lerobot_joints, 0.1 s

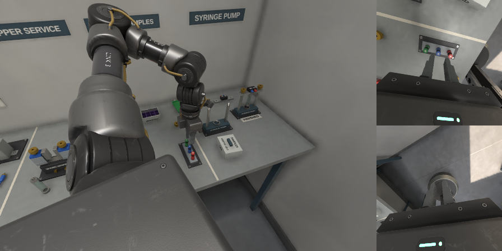R joints 128 33 -119 114 -71 25 9, 484 -246 233, 0 0 -100, -36 -93 0, 16. L joints -32 109 17 131 -67 3 130, 333 476 100, 0 0 -100, -17 -99 0, 24. Torso joints 690. Base. Head 60 42. Camera 91 74 592, 37 64 -67, 87 -50 0
{"right_j1.pos": 127.6, "right_j2.pos": 32.5, "right_j3.pos": -119.2, "right_j4.pos": 113.6, "right_j5.pos": -70.6, "right_j6.pos": 25.4, "right_j7.pos": 8.7, "right_grip.pos": 14, "left_j1.pos": -31.7, "left_j2.pos": 109.5, "left_j3.pos": 17.5, "left_j4.pos": 130.9, "left_j5.pos": -67.4, "left_j6.pos": 2.6, "left_j7.pos": 129.8, "left_grip.pos": 22, "t1.pos": 689.8, "forward.pos": 0.0, "left.pos": 0.0, "turn_left.pos": 0.0, "pan.pos": 59.9, "tilt.pos": 42.1}

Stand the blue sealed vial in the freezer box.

{"right_j1.pos": 127.6, "right_j2.pos": 32.5, "right_j3.pos": -119.2, "right_j4.pos": 113.7, "right_j5.pos": -70.6, "right_j6.pos": 25.4, "right_j7.pos": 8.8, "right_grip.pos": 14, "left_j1.pos": -35.0, "left_j2.pos": 108.7, "left_j3.pos": 16.6, "left_j4.pos": 130.1, "left_j5.pos": -65.2, "left_j6.pos": -0.5, "left_j7.pos": 128.6, "left_grip.pos": 22, "t1.pos": 689.8, "forward.pos": -0.1, "left.pos": 0.0, "turn_left.pos": 0.0, "pan.pos": 59.9, "tilt.pos": 42.1}
